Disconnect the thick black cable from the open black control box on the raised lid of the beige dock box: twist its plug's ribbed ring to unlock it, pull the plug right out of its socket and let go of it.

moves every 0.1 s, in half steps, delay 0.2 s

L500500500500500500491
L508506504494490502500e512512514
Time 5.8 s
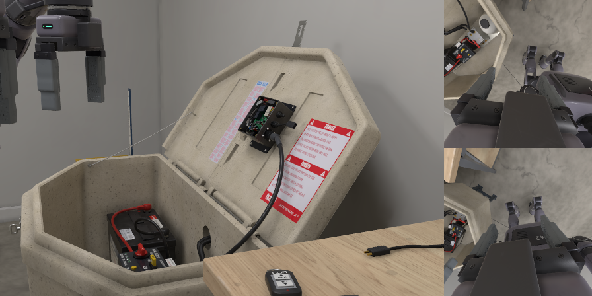C513 R440519361501600500459500409094e379490331 L445524438501600500459500409094e399498486

L518514509485474506483e525528529
L534524518473456511500
L550532524463440513482
L565536531456428513500
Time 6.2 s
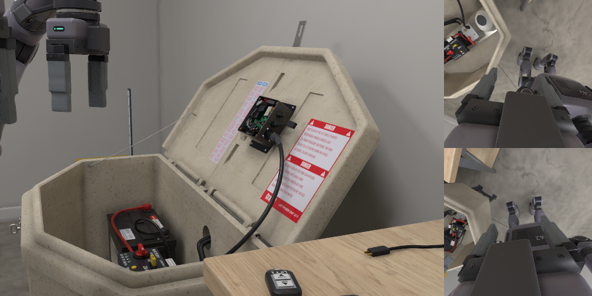C513 R440519361501600500459500409094e379490331 L449527440498599489476489404077e403503491

L579538538455422512491e500558546
L592538549457420508500e491556540
L599536560458420502492e485554535
L605534576462422497500e479548529
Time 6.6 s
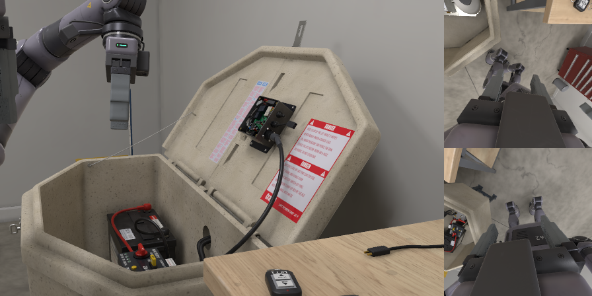C513 R440519361501600500459500409094e379490331 L465535448506590456532457415059e403516501

L605532590467424491491e476538521
L600530601475428485500e470528516
L595530614481430479491e469520511
L586528626486434476500
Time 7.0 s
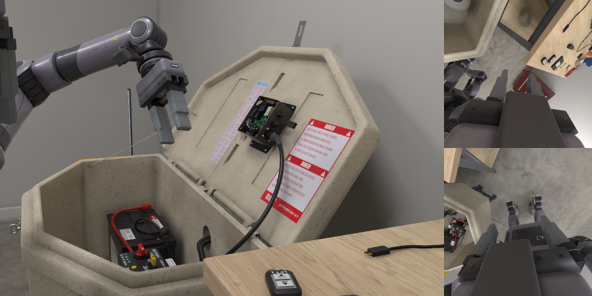C513 R440519361501600500459500409094e379490331 L487542467538575446565437459042e399525506

L577528631490436475491
L569528637495438472500
L563528641501440466500
L554524643507442461500
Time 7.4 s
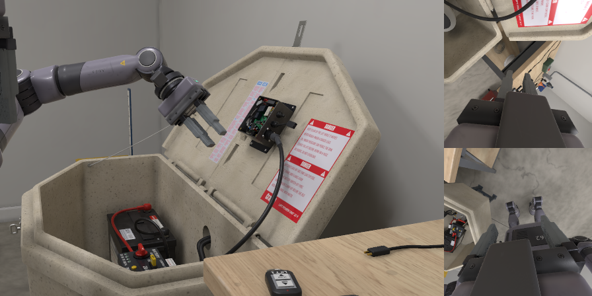C513 R440519361501600500459500409094e379490331 L505549495572560466563423497024e394528508

L546522638512442460500
L535520626516448460500
L525516604521454459500
L514508580522462461500e543432468
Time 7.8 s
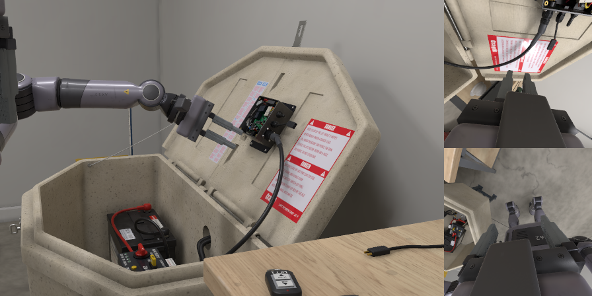C513 R440519361501600500459500409094e379490331 L514554520591541499540409513024e393529508

L503502558521470466500
L497502546518474473500
L494504533515480480500
L495502521511488488500
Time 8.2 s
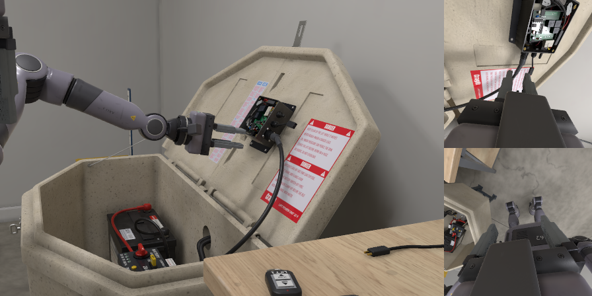C513 R440519361501600500459500409094e379490331 L517556537595511529510401506024e403518503

L498500508504494495500
hold
hold
L503498501
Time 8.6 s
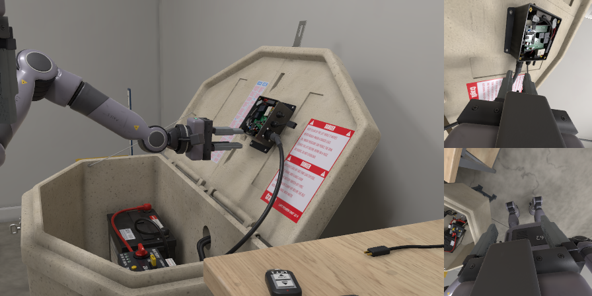C513 R440519361501600500459500409094e379490331 L516557540593505536504400502024e406518502

L522498504
L543498510
L555498513
L556498515
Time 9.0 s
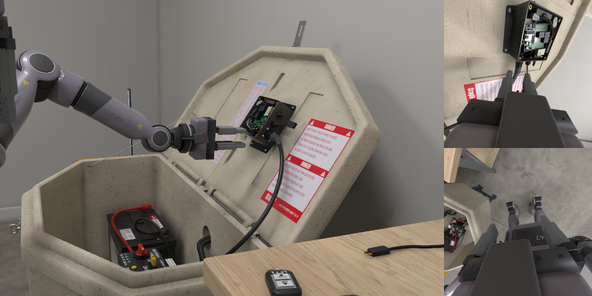C513 R440519361501600500459500409094e379490331 L519556540593505535504400502024e407518502

L551500514
L543500514
L532500512
L526500509
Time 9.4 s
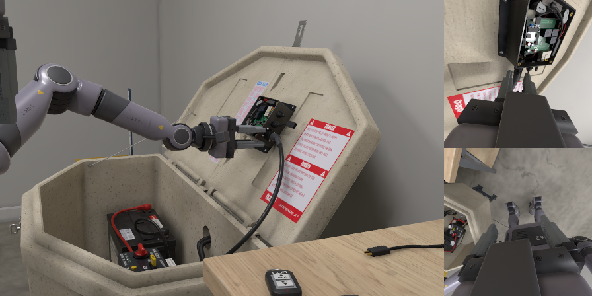C513 R440519361501600500459500409094e379490331 L532556544593505535505400502024e417527504

L517502508
L511500505
L506500501
L504498499
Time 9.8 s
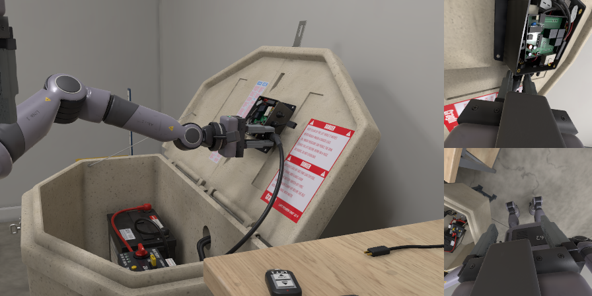C513 R440519361501600500459500409094e379490331 L536556546593505535505400502024e420530504

L503500501
hold
hold
L500500500501500497476
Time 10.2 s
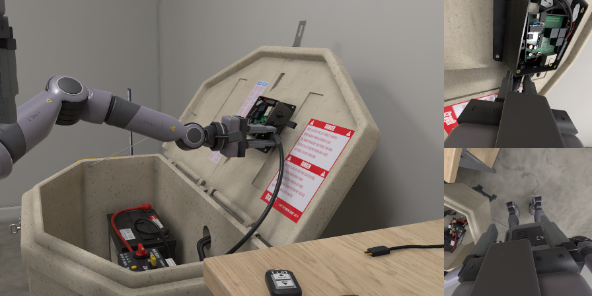C513 R440519361501600500459500409094e379490331 L537556546593505535504400502024e421531504

hold
L500500500500500500500
hold
hold
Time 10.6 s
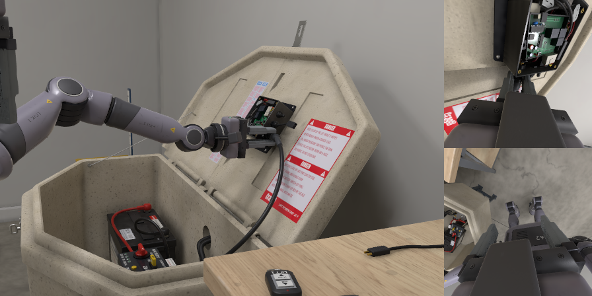C513 R440519361501600500459500409094e379490331 L537556546593504535503400502020e421531505

L500498500503500493500
L500498500506500484500
L500498500509500474500
L500498500512500468500
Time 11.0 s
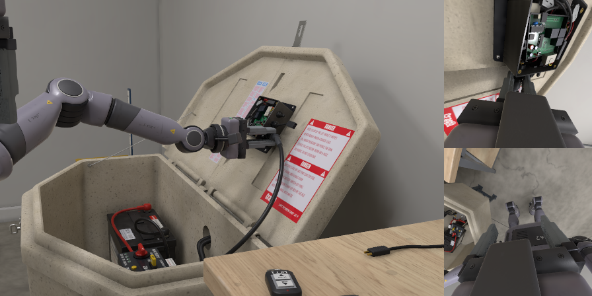C513 R440519361501600500459500409094e379490331 L537556546593500536500400500020e421532505

L501498497512500465500
L501498497512500465500
L501496497512500465500
L502496496512500465500
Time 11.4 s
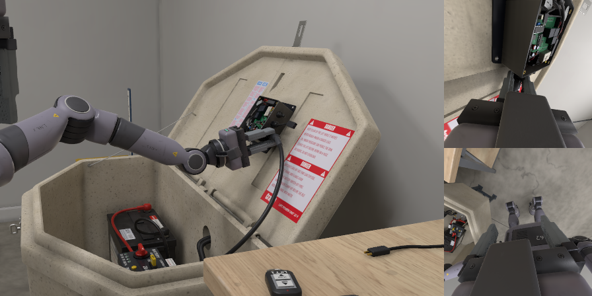C513 R440519361501600500459500409094e379490331 L537556546590475535476403491020e423541506

L502496496514502464500
L503496493513502467500
L503496493511500473500
L503496493508502480500
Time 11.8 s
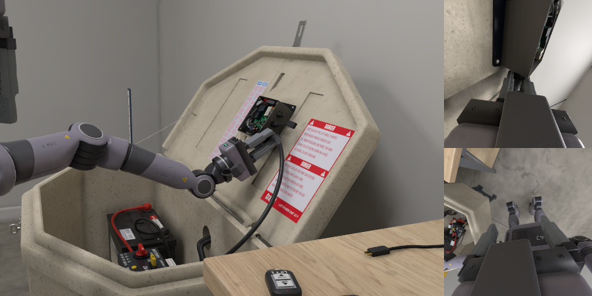C513 R440519361501600500459500409094e379490331 L536556546578446530449416481020e431560504

L503496493505502489500
hold
hold
L504496492500502500510
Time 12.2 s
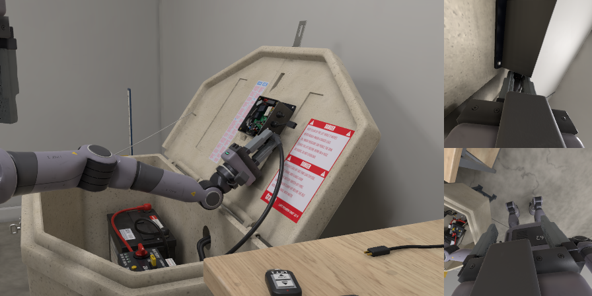C513 R440519361501600500459500409094e379490331 L536556546573438529442422478020e435567501

L504496492500502500504
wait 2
L500500500499500503500
L497504507496500515500
L497502507490500528500
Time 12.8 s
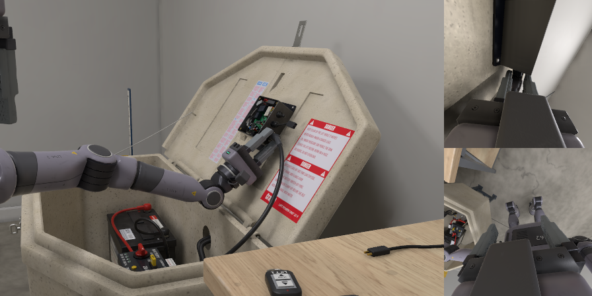C513 R440519361501600500459500409094e379490331 L537556545573438528442421479024e434566501

L498500504488500535500
L499502503486500536500
L501502502486500536500
L500502500487500538500
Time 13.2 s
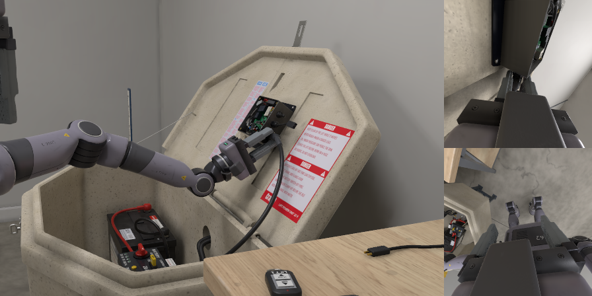C513 R440519361501600500459500409094e379490331 L536556546584456532459410485024e429554505

L500502500487500538500
L500500500488500535500
L501500502488500535500
L500500500487500533500
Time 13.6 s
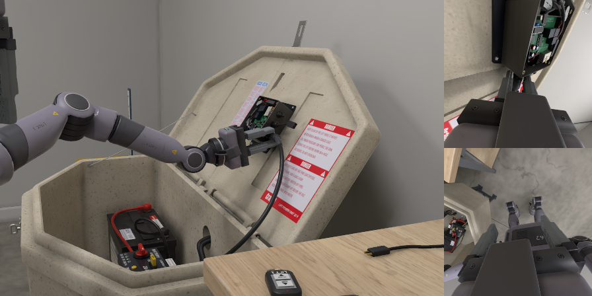C513 R440519361501600500459500409094e379490331 L537556546593487535488401496024e422537506

L500498500492500520500
L502500499497500507500
hold
L500500500500500500475
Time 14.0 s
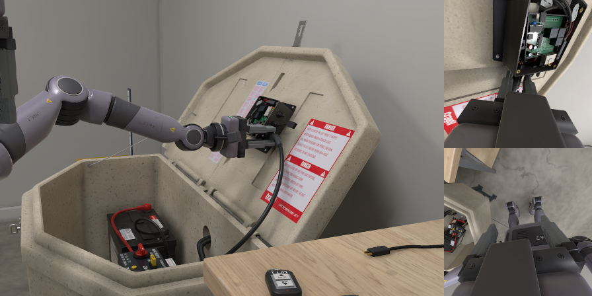C513 R440519361501600500459500409094e379490331 L537556546594504535504400502024e421531504

hold
hold
hold
hold
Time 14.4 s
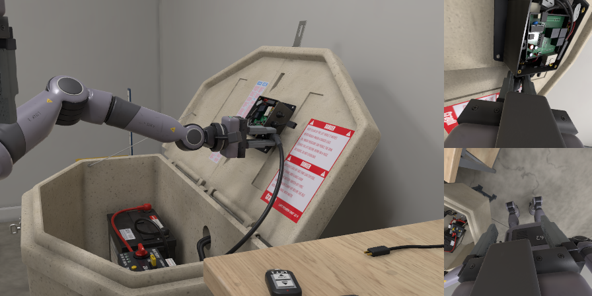C513 R440519361501600500459500409094e379490331 L537556546594504535504400502020e421531504

L500498500503500493500
L500498500506500484500
L500498500509500474500
L500498500512500468500
L500498500512500465500
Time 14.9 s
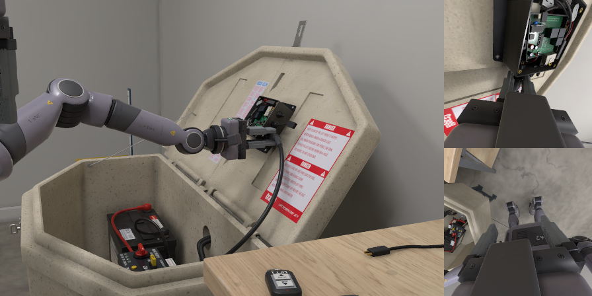C513 R440519361501600500459500409094e379490331 L537556546593496535496400499020e421535506

L500498500512500465500
L500498500512500465500
L500498500512500465500
L500498500512500465500
